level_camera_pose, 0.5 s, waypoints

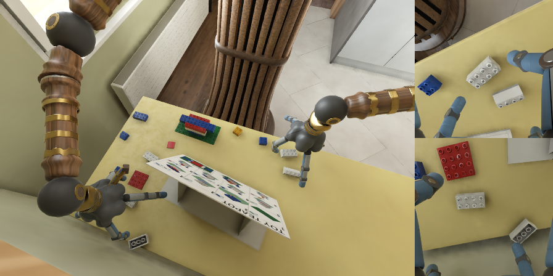R -290 705 103, 6 99 8, 21 7 -97, 168, tips 0 -94 179, 144 0 160, 0 94 179, -146 0 158. L 346 743 325, 0 100 0, 100 0 0, 106, tips 0 62 179, 146 0 158, 0 -63 179, -146 0 157. Base. Camera 1493, 0 89 46, 100 0 0
R427676276506599508521507403168t500500500i500500500m500500500r500500500 L587686331500600500600500500106t500500500i500500500m500500500r500500500 B500500500

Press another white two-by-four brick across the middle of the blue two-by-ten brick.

R432680273508599511526509404193t500488500i504500496m500512500 L586686331500600500600500500105
